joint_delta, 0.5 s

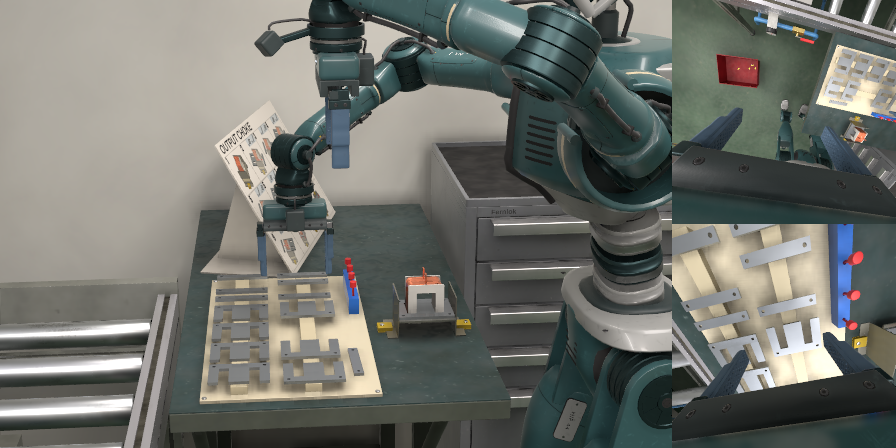R joints 88 53 -112 92 -89 64 -51, 473 -288 88, 0 7 -100, -100 0 0, 104. L joints 134 46 -110 96 -59 100 -133, 430 234 443, 0 0 -100, 0 -100 0, 110. Torso joints 482. Base. Camera 515 1585 788, -6 -95 -31, -100 6 -1

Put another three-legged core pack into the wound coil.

R433334543188573509343500 L499501499503499498501500 T501 B500500500
